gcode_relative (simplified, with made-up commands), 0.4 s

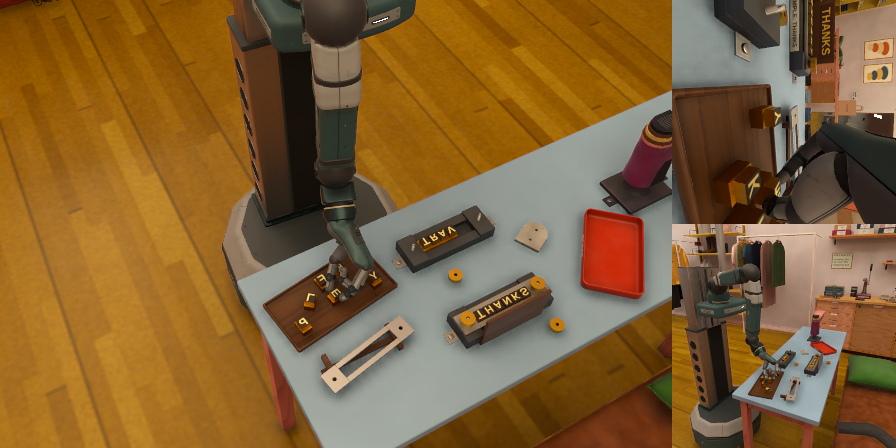R 527 -144 755, 30 -60 -75, 89 45 0, 8, tips 15 31 124, 15 63 125, 7 44 74. Camera 1160 -403 1894, -55 22 -80, 39 92 -1

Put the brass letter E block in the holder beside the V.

G91 G1 X0.8 Y-0.8 Z7.8 A13.6 B6.3 C-11.3 S12.3
M100 (thumb) 0.0 -1.0 0.0
M100 (index) 0.0 1.5 -0.1
